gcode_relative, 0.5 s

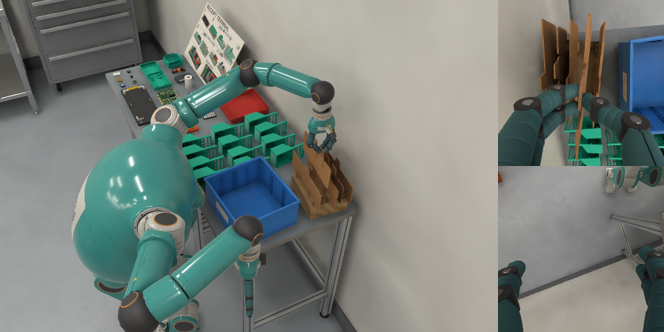R 299 -381 1042, -1 0 -100, 0 100 0, 126, tips 0 -75 146, 12 74 147, -12 74 147. L 585 119 1057, 8 1 -100, -97 -24 -8, 0, tips 0 7 144, 12 -7 146, -12 -7 146. Base. Camera 243 -1112 2201, 6 71 -70, 100 -8 0

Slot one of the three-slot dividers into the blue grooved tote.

T2 G91 G1 X-73.6 Y-19.8 Z17.9 A-1.6 B-0.1 C-24.8 S0.0
M100 (base) 0.1 0.4 0.0
